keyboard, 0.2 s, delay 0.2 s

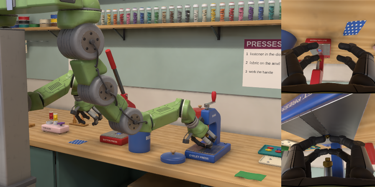R 307 457 1554, 54 73 42, -61 -1 79, 7, tips 18 -13 131, 18 11 132, -18 6 130, -18 -6 130. L -240 390 1697, 26 88 39, -84 0 55, 46, tips 18 31 131, 18 -31 130, -18 -31 130, -18 31 130. Camera 511, 0 14 99, 100 0 0

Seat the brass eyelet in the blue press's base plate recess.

R> d1 z3 thumb 0 -3 0 index 0 3 0 middle 0 2 0 ring 0 -2 0
